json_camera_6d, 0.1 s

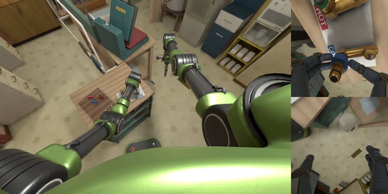R 164 -256 961, -1 35 94, -3 -94 35, 126, tips 0 -75 146, 12 74 147, -12 74 147. L -75 -50 983, 2 61 79, -11 -78 61, 33, tips 0 28 129, 12 -23 130, -12 -23 131. Base. Camera 919, 0 -44 -90
{"right": {"position": [0.164, -0.256, 0.961], "rotation": [-1.000, 0.024, -0.016, -0.028, -0.938, 0.345], "gripper": 0.126, "thumb": [0.000, -0.075, 0.146], "index": [0.012, 0.074, 0.147], "middle": [-0.012, 0.074, 0.147]}, "left": {"position": [-0.075, -0.050, 0.983], "rotation": [-0.994, 0.096, -0.050, -0.106, -0.783, 0.613], "gripper": 0.033, "thumb": [0.000, 0.028, 0.129], "index": [0.012, -0.023, 0.130], "middle": [-0.012, -0.023, 0.131]}, "base": [0.000, 0.000, 0.000]}

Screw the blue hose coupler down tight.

{"right": {"position": [0.164, -0.256, 0.961], "rotation": [-1.000, 0.024, -0.015, -0.028, -0.938, 0.345], "gripper": 0.126, "thumb": [0.000, -0.075, 0.146], "index": [0.012, 0.074, 0.147], "middle": [-0.012, 0.074, 0.147]}, "left": {"position": [-0.074, -0.050, 0.982], "rotation": [-0.842, 0.484, -0.239, -0.528, -0.648, 0.548], "gripper": 0.032, "thumb": [0.000, 0.027, 0.129], "index": [0.012, -0.023, 0.130], "middle": [-0.012, -0.022, 0.130]}, "base": [0.000, 0.000, 0.000]}
